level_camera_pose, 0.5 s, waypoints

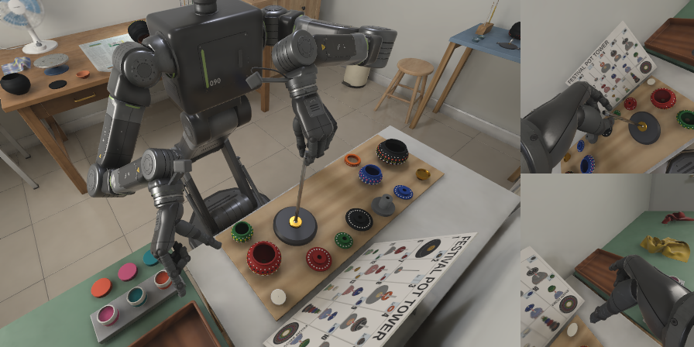R -126 522 237, 64 67 -38, -51 0 -86, 68, tips 15 -9 124, 15 103 125, 6 44 74, -10 40 66, -21 39 59. L 101 430 457, 0 100 0, -46 0 89, 4, tips 12 -34 124, 19 -61 125, 7 -44 70, -10 -41 62, -21 -40 56. Base. Camera 1515, 0 73 68, 100 1 0
R469631309564567462449500414068t500500500i500500500m500500500r500500500l500500500 L525607364500600500454500589004t500500500i500500500m500500500r500500500l500500500 B500500500

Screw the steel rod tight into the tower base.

Ri500499500 L525607364500600500454500589000t501482495i499518495m500500499r500500499
